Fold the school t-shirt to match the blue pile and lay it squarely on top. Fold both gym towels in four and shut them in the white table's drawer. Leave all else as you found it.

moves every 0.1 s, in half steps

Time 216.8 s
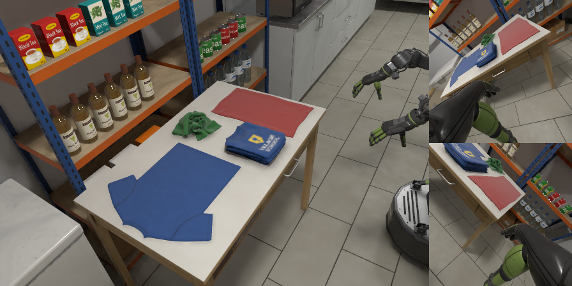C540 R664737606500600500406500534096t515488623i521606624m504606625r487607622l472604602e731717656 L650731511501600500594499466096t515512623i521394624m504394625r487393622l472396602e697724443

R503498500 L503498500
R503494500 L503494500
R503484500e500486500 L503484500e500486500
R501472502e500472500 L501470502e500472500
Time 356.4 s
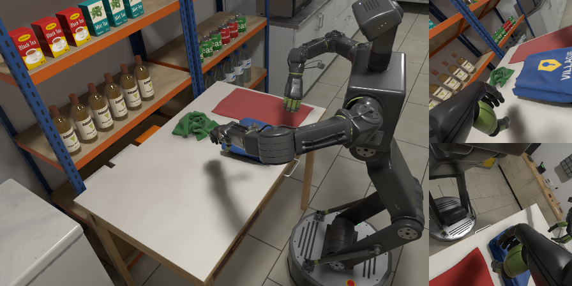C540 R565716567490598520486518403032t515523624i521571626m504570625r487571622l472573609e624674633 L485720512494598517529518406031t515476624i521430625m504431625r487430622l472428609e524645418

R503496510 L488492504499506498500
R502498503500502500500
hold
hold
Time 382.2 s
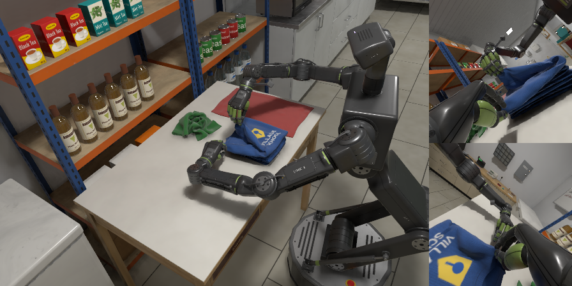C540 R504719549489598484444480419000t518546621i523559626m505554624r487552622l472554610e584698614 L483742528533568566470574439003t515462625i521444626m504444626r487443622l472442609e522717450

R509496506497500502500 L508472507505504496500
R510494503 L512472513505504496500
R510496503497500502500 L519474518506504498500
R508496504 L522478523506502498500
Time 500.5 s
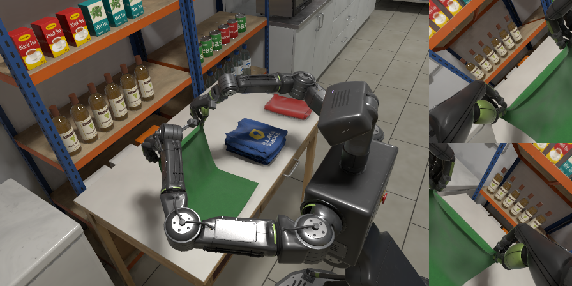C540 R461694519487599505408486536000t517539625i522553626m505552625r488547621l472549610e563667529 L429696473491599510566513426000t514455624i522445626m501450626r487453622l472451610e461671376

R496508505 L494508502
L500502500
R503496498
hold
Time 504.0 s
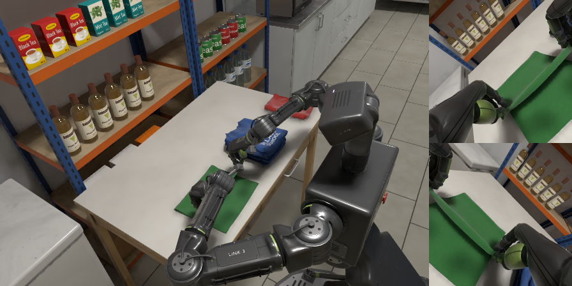C540 R498734496499600500407499536000t517539625i522553626m505552625r488547621l472549610e581683537 L468734447499600501572501431000t514455624i522445626m501450626r487453622l472451610e462686356

R530540480499500496500e506514501 L533542480e500514497
R530538483499500496500e507514502 L530540483498498497500
R526534485e507512502 L528536484498498497500
R523530488498500497500e504516499 L524532485
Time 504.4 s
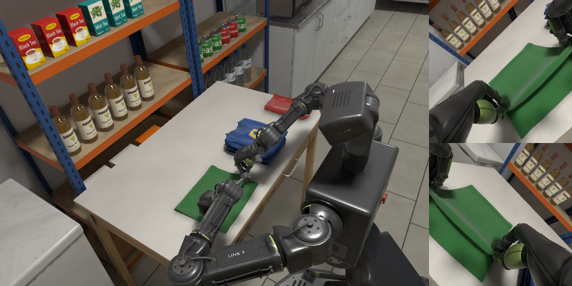C540 R504742492501600500407501536000t517539625i522553626m505552625r488547621l472549610e582686538 L474743443501600499573498432000t514455624i522445626m501450626r487453622l472451610e462690355

R520524490e504514499 L519526488499500498500
R516520491 L516522491
R509510496 L511510494499500498500
R504502499 L505502496
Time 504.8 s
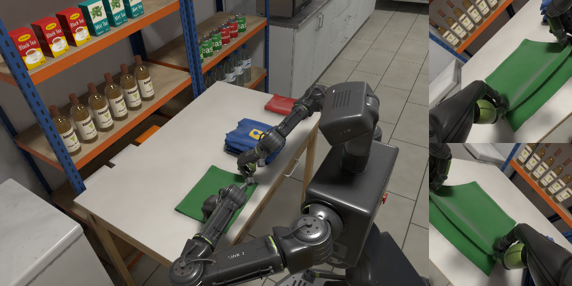C540 R506746491502600499407502536000t517539625i522553626m505552625r488547621l472549610e583689538 L477747442502600498573497432000t514455624i522445626m501450626r487453622l472451610e462692355

hold
R502498499
R502498499500500497500
R502502499498500494500 L502502499495500496500
R503504498496500488500 L503506498491500492500
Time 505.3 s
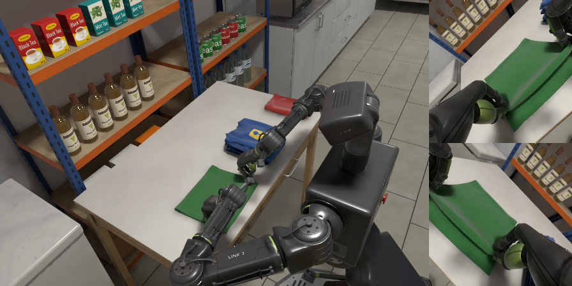C540 R506746491504600498407505536000t517539625i522553626m505552625r488547621l472549610e582688538 L477747441503600497573495432000t514455624i522445626m501450626r487453622l472451610e462692355

R505508496495500484500 L506508498489500488500
R505508496494502482500 L506510498488500487500
R505508496492502483500 L506508498488500487500
R505506496495500486500 L503506498490500490500
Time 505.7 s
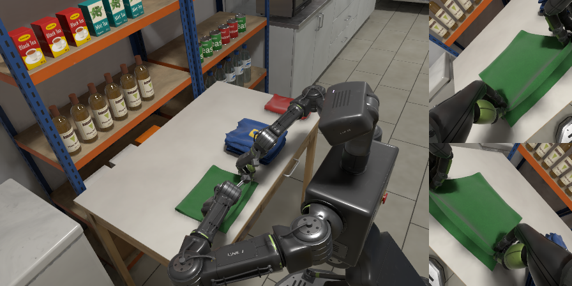C540 R507748490517598493408518536000t516539625i522553626m505552625r488547621l472549610e579688537 L478749441513598488572482433000t514455624i522445626m501450626r487453622l472451610e462692358

R503502498497500492500 L503502498494500495500
hold
hold
hold
R503498500t503533483i497481491m499492496r500502500l499502500 Lt504471485i498518492m503509495r500498500l500498500
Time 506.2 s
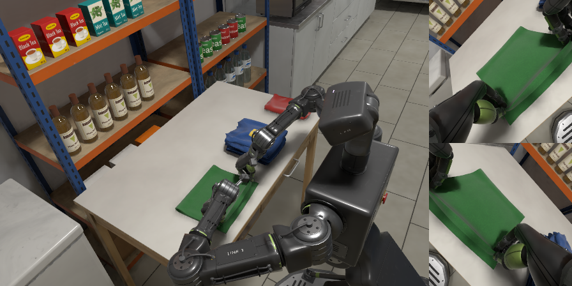C540 R508749490520598492409521536000t516539625i522553626m505552625r488547621l472549610e578688536 L479750441515598485572479434000t514455624i522445626m501450626r487453622l472451610e462692359

Rt501516492i499494496m499502499r499508501l498509501 Lt502490494i498506496m502499498r500489501l499491501
Rt499494499i499510500m499512501r499520502l499518500 Lt500512500i499490500m501488500r500485500l499480501
Rt498485500i498514500m500512500r500515500l500519500 Lt500523503i497487501m500483501r500485500l500481500
Rt499483501i498515499m500516501r501509499l501513499 Lt500529504i499486500m502483500r501491499
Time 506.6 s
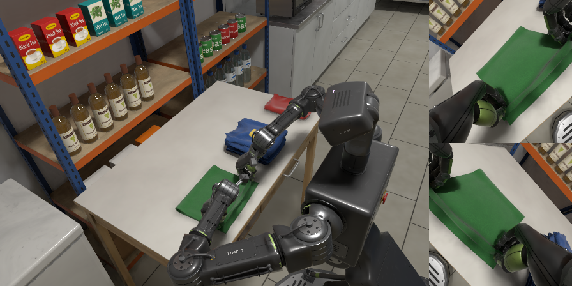C540 R508749490520598492409521536010t516535624i522561626m504561625r487562623l471564610e578688537 L479750440515598485572479434006t516460623i522439626m502440626r487440622l471434611e462692359

Rt499488501i499509499m500509501r501506499l501507499 Lt499517502i498492500r500491499l501495499
Rt500496500i499503499m500504500r500505500 Lt500506500i499496500m502498499l501498499
Ri500499500 Lr500496500
R503496498t500501500m500499500 L504496499m500501500
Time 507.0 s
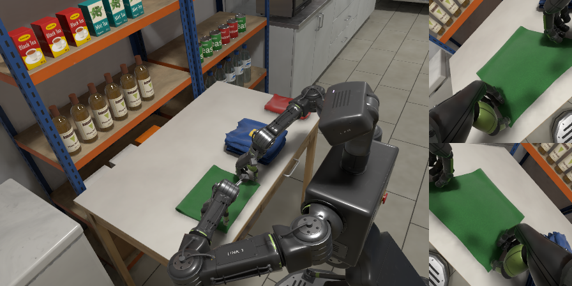C540 R508749490520598492409521536029t515524624i521569625m504569625r488568622l472571609e578688537 L479750440515598485572479434029t515475624i521431625m505431625r487431621l472429609e462692359

hold
R503494498 L503496498
L503496498
R503496498 L503494498
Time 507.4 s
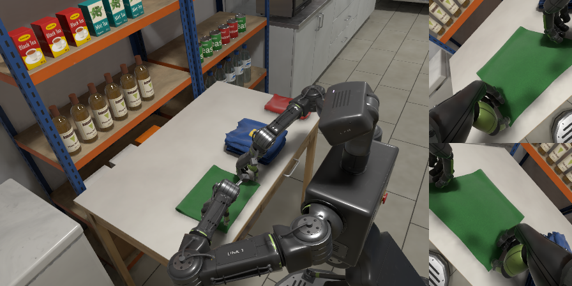C540 R508748489520598492409521536028t515525625i521568625m504568625r488569622l472571609e578688537 L479750440515598485572479434029t515475624i521432625m504431625r488431621l473429609e462692359

R504496499
R504490499 L502490499
R503482498 L503482498
R503474498 L504472499
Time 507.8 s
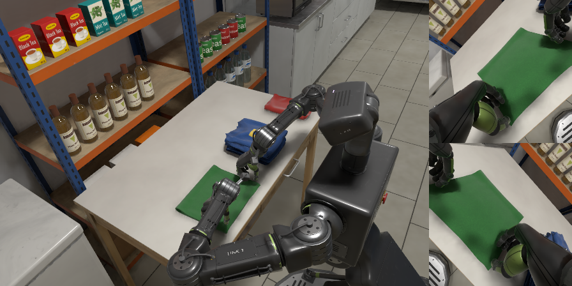C540 R509746489520598492409521536028t515525625i521568625m504568625r488569622l472571609e579687537 L479748440515598485572479434029t515475624i521432625m504431625r488431621l473429609e462691359

R505466496 L506464498
R503460498501496502500 L508460497501504502500
R504456499502490506500 L510460497505512504500
R505454504503484510500e523474508 L517462500506520505500e499476486
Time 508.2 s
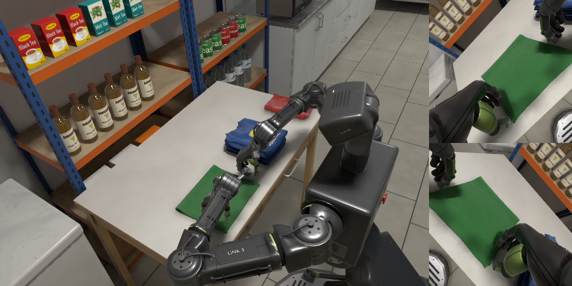C540 R509738489518598493408519533028t515525625i521568625m504568625r488569622l472571609e580683537 L480740440513598486569481431029t515475624i521432625m504431625r488431621l473429609e461687358

R508454507504480512500 L526462501508524507500e500476490
R508456511502478513500 L531466504508524507500e500488497
R508460514502480513500 L533472508508522504500e500492500
R505466514503484510500 L532478509508520504500e501496504
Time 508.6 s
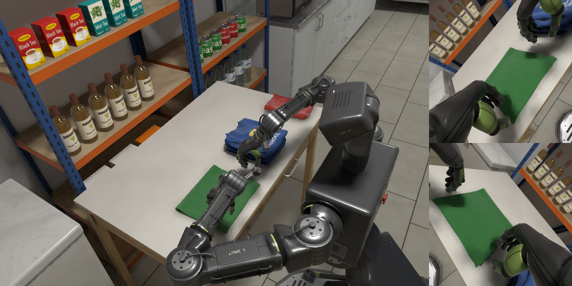C540 R510729492509600498402509519028t515525625i521568625m504568625r488569622l472571609e588679539 L486733441507599491557488419029t515475624i521432625m504431625r488431621l473429609e461684356

R506474511503486508500 L528484507505516504500e498498504
R503482508502490506500 L521490504504510502500
R502492503 L510496500501504502500
hold
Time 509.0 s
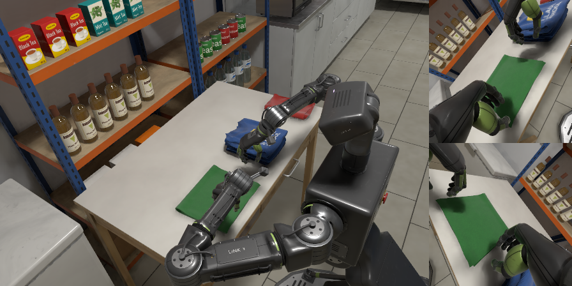C540 R510726494505600500401505512028t515525625i521568625m504568625r488569622l472571609e592678540 L490731442504600493550492414029t515475624i521432625m504431625r488431621l473429609e461683357

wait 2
L502498499
hold
L501498502
R500500497
hold
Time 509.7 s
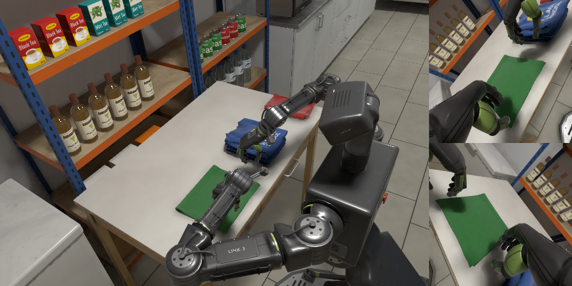C540 R510726493505600500401505512028t515525625i521568625m504568625r488569622l472571609e592678540 L490731442504600493550492414029t515475624i521432625m504431625r488431621l473429609e461683358

hold
hold
R501496502498496501500t500499500i500501500m500501500r500502500l500501500 L510498503500506500500t500501500i500499500m500499500r500498500l500499500
R504496505500494503500 L519498508500512500500
